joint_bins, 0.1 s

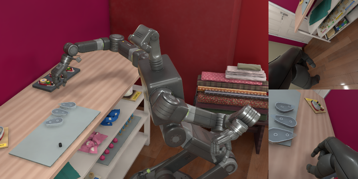R joints 103 69 -87 95 97 -59 -9, 548 -338 898, 0 0 -100, 83 56 0, 11, tips 15 28 124, 15 66 126, 6 43 74, -10 40 66, -21 40 59. L joints -51 -6 130 117 118 -110 -85, -121 463 921, 10 40 -91, -97 26 0, 12, tips 15 -27 124, 16 -65 126, 7 -44 74, -10 -40 66, -21 -39 59. Torso joints 182. Base. Camera 401 1533 1941, -13 -85 -51, -99 16 -1

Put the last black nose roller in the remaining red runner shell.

131 120 123 134 120 131 144 31 128 128 128 128 128 128 128 128 128 128 128 128 128 128 128 129 128 128 129 127 128 128 32 128 128 128 128 128 128 128 128 128 128 128 128 128 128 128 129 128 128 128
